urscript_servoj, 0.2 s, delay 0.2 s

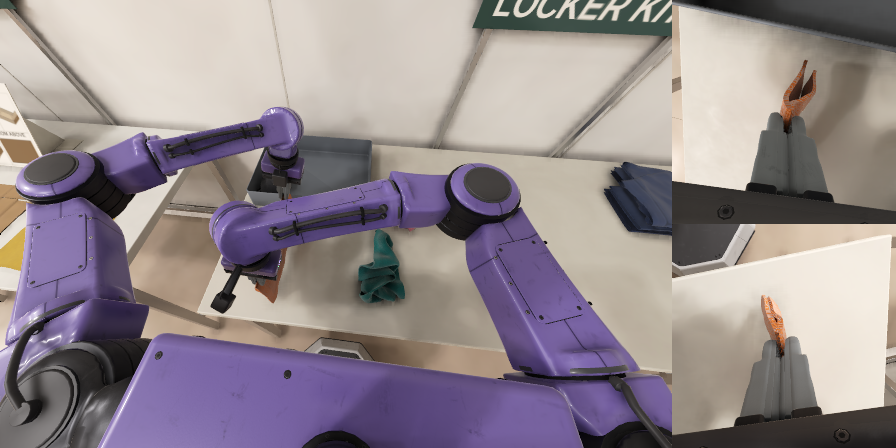R joints 95 -11 88 98 -61 -91 135, 272 199 996, 0 17 -99, -1 99 17, 4. L joints 98 43 81 98 -53 -115 -87, 519 204 995, 0 18 -98, 1 -98 -18, 4. Torso joints 784. Base. Head 7 57. Camera 119 9 1486, 54 7 -84, 12 -99 0
servoj([1.6619, -0.1875, 1.5275, 1.7058, -1.0712, -1.5924, 2.3577]) # right
rq_move(244) # right
servoj([1.7045, 0.7452, 1.4103, 1.7047, -0.9191, -2.0031, -1.5173]) # left
rq_move(244) # left
set_torso([0.784])
set_base([0.000, 0.000, 0.0000])
set_head([0.1209, 0.9988])

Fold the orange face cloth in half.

servoj([1.6382, -0.1514, 1.5170, 1.7545, -1.1349, -1.5466, 2.3570]) # right
rq_move(255) # right
servoj([1.7051, 0.7087, 1.3880, 1.6897, -0.9229, -2.0167, -1.4905]) # left
rq_move(255) # left
set_base([0.000, 0.000, -0.0002])
set_head([0.1196, 0.9986])
